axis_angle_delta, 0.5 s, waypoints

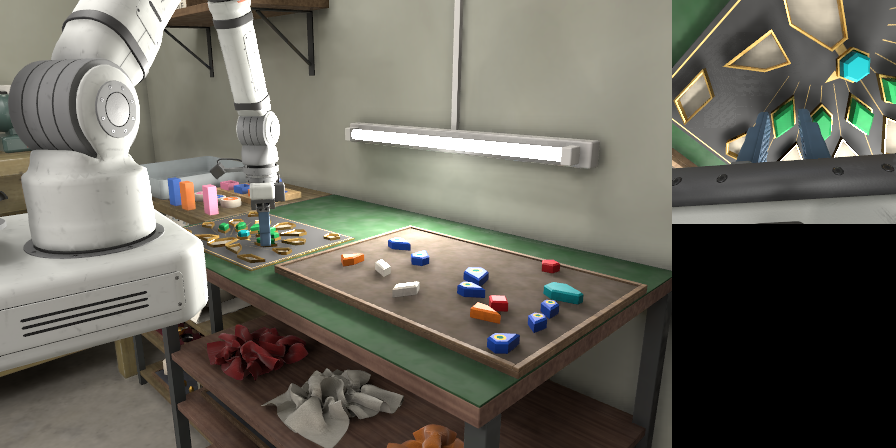R 424 271 23, 0 0 -100, 44 90 0, 28. Base. Camera -53 -733 355, 53 81 -27, 83 -55 -3

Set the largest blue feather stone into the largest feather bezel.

position: 0.7 -1.7 3.0; rotation: 0.07 0.03 1.00 0.5; gripper: 2.7
base: 0.0 0.0 0.0
